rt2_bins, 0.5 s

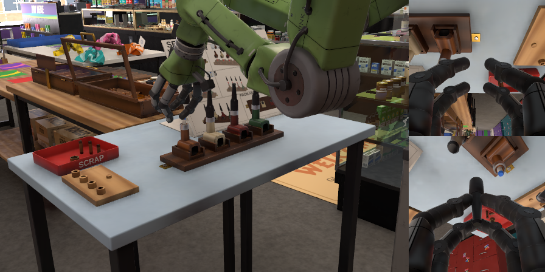R 530 66 186, 24 24 -94, -70 71 0, 7, tips 19 -11 146, 18 12 146, -18 5 145, -18 -5 145. L 444 156 150, 45 -2 -89, 3 100 0, 17, tips 18 17 147, 18 -17 146, -18 -16 146, -18 17 147. Base. Camera -317 713 401, 72 -61 -32, -66 -75 -3

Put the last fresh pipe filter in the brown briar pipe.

0 109 149 128 128 128 128 255 128 121 133 128 137 136 128 137 136 128 119 136 114 188 135 128 125 148 219 128 128 128 128 128 128 128 128 128 128 128 128 128 128 128
